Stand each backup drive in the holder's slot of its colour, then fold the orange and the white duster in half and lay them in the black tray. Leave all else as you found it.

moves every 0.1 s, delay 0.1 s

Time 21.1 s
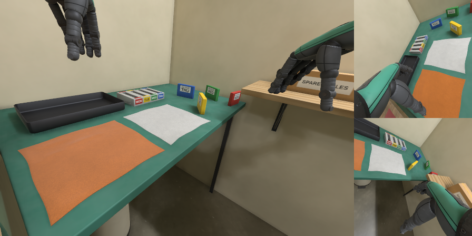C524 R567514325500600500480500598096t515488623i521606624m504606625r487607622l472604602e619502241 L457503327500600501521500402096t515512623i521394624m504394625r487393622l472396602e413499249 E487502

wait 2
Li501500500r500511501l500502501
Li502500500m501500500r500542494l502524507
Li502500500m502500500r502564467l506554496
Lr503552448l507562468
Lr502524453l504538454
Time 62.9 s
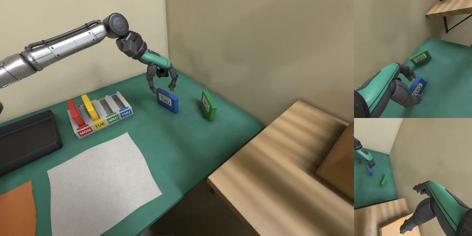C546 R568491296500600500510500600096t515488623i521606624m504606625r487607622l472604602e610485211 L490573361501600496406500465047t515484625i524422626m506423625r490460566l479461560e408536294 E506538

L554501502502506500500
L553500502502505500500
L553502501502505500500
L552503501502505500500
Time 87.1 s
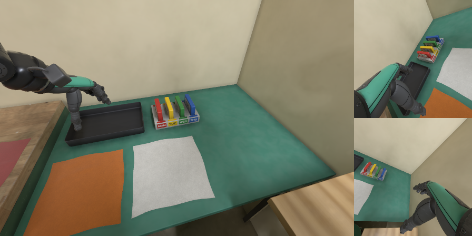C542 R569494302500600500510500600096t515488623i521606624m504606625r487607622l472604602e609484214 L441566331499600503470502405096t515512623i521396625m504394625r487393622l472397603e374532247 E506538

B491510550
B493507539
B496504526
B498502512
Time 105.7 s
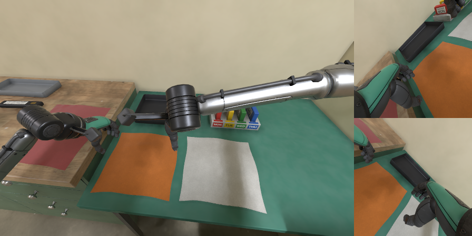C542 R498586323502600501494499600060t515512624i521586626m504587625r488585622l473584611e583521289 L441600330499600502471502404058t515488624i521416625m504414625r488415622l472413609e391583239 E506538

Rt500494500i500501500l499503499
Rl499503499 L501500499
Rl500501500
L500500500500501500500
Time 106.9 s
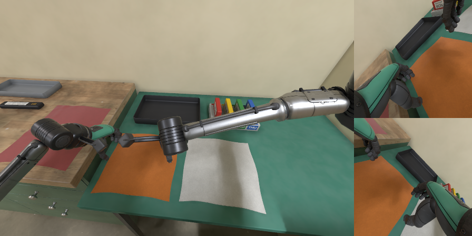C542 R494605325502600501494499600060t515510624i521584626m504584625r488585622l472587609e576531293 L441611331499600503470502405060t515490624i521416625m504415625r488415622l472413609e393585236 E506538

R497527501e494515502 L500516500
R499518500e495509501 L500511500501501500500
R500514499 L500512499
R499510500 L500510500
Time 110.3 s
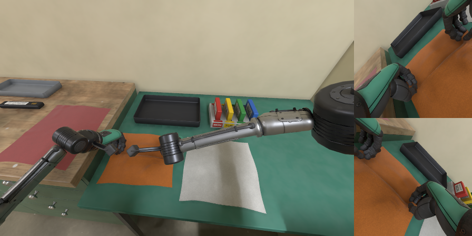C542 R493621331501600501494499600002t516543621i521558623m504561624r488561622l472562610e572540294 L442621336499600503469503405000t516456620i521444623m504439624r488440622l473438609e396588238 E506538

R500501504m500497500 L501500504t500497499i500502500r500502500
R500500504i500498500r500498500e497497501 L501500504t500496499m500502500r500502500l500502500
R501500504t500503499i500498500l500499500 L501501503t500496499i500502499l500502500
R501500504t500504499i500497500m500499500r500498500l500498500 L500501503t499510504i500496502m500499502r500503500l500502500
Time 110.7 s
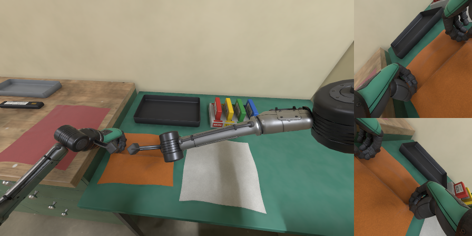C542 R493621332501600501494499600000t516545620i521556623m504558624r488558622l473560610e572539294 L443621338499600503469503405000t516455620i521445623m504442623r488442622l472440609e396588239 E506538

Rm500499500r500498500 Lt499506504i500498502m500501502r500506500l500505500
Rt500505499i500497499m500498500l500498500 Lm500501502l500505500
Ri500496499r500498500l500498500 Lt500500502i500501502m500503501r500506500l500505500
Rm500498500 Lt500498501i500502501m500504501r500506500l500506500
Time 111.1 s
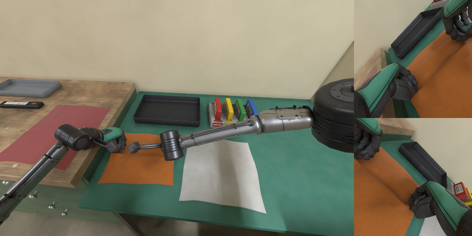C542 R493621333501600501494499600000t516545621i521556624m504557624r488556622l473558610e572539294 L443621338499600503469503405001t515460624i521444625m504444625r488448622l472445609e396588240 E506538

Rt501506498r500498500l500498500 L500502500t500497500i500504500m500505500
Ri500495499m500497500 Lt500495500i500505500m500506500l501504500
Rm500497499 Lt500495500i500505499m500501499
Rt501507497r500499500 Lt500495500i500506499
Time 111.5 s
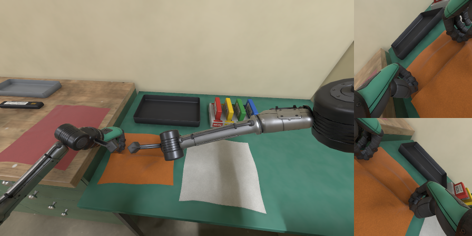C542 R493621333501600501494499600000t516545621i521555624m504556624r488554622l473556610e572539294 L443620338499600504469503405000t515458625i521447626m504447626r488453622l472451610e396588240 E506538

R500500500i499495498m500497499r500499500l500499500 L499502499t500495498m500503498
R500494500 L499496499t501490496i499507498m500505499
R500487500 L499489500t502482493i498513495m500508498
R500481500 L500481500t502480493i498513495m500507498
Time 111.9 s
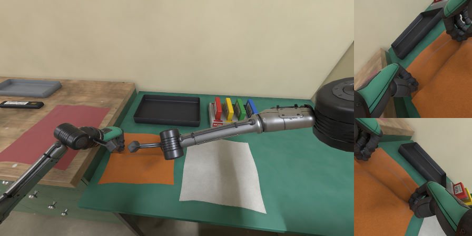C542 R493619333501600501494499600000t515546620i521555624m504554624r488553622l473555610e572539294 L443619338499600503470503405000t514457625i521449626m504449625r488453622l473451609e396588240 E506538

R500478500 L501478500
R500479500t501506498r500499500 L500479499
R500484500e502489499 L500483500t502501500i501500500m501499500r500496500l500496500
R500491500i500494498 L500491500
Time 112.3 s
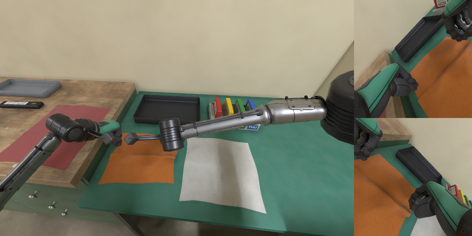C542 R493610333501600501494499600000t515547621i521555624m504554624r488553622l473555610e574534294 L443610338499600503470503405000t513457625i520450626m504450625r488453622l473451609e395586243 E506538

Rt500495504i500498501m500498502r500495500l500494500 Lt502500499
R500501500r500499500l500498500 Lt502496498i500501499m500501499
Rt500496503i500496500m500497501 Lt501496499m500501500
Rt501500500i500497499m500499499 Lt501495499
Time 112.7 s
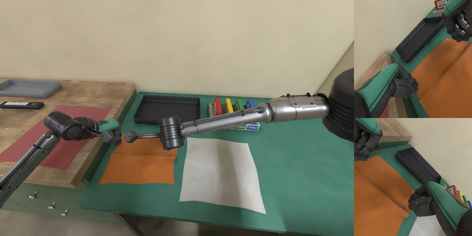C542 R493610333501600501494499600000t515542624i521555626m504552626r488550622l472552610e574533294 L443610338499600503470503405000t514459625i521450625m504450625r488449622l473447609e395586243 E506538

Rt501509497i500494498m500497498 Lt501496499
Rt502515494i499491497m500496498 Lt502497499i500499500
Rt501511496i500493498m500497499 Lt501498499
Rt501502499i500497499m500499500 Lt501497499
hold
Rt500501499i500498499
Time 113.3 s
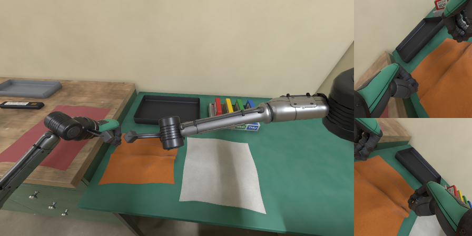C542 R493610333501600501494499600000t515544624i521553626m504551625r488551622l472553610e574533294 L443610338499600503470503405000t514460625i521451625m504450625r488449622l473447609e395586243 E506538

Rt500502499
hold
Rt501503500i499497499
Li500498500
hold
hold
Li501498500
hold
hold
Lt501497499
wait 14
Lt500498499
hold
hold
Rt500503499i500498500 Lt501497499
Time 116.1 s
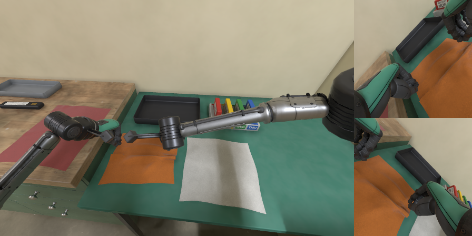C542 R493610333501600501494499600000t515543624i521553626m504551625r488551622l472553610e574533294 L443610338499600503470503405000t513460625i522451625m504450625r488449622l473447609e395586243 E506538

Ri500498500 Lt501496498
Ri500497499 Lt501496499
Rt501503499 Li500498500
Lt501495499
Lt501496499
hold
Lt501497499
Li501498500
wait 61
R500502498l500501500 L500502497t500497499i501495501r500499500l500499500
R500505497t500496500i500504500m500506501r499506500l499506500 L499504494t500504500i501490502m500493500r500493500l499494500
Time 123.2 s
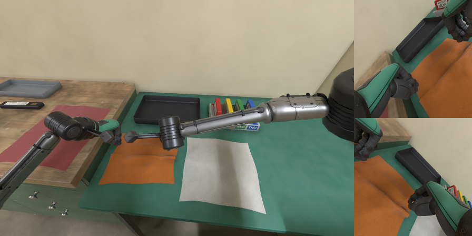C542 R493610333501600501494499600000t515543624i521553626m504551625r488551622l472553610e574533294 L443610338499600503470503405000t514460624i522451625m504450625r488449622l473447609e395586243 E506538

R500506496t500485500i500512500m500517502r500514501l499515500 L499506493t500514500i502483502m500487501r499484501l499488500
R499506496t500482501i500514501m500519501r500517500l500517500 L499506493t500519500i501479500m500485500r500482500l499484500
R499506496t500483500i500514500m500514499r501511499l500512500 L500506494500499500500i500484500m500489500l500487500
R500507497r500509499l501508499 L500506494t501508500i498490499m500491500l501491500
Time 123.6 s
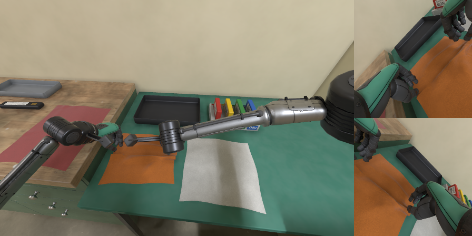C542 R493612331501600501494499600017t515532624i521563626m504565627r487563622l472566610e574535294 L443613335499600503469503405017t514471624i523437627m504439626r487435623l472436610e394586240 E506538

R500508497r500505500 L500507495t501502500i498497499m500494500
R500508498500500499500m500501500 L500508497
R500508499l500501500 L500509498
R500509499 L500509499t500499500i500501500
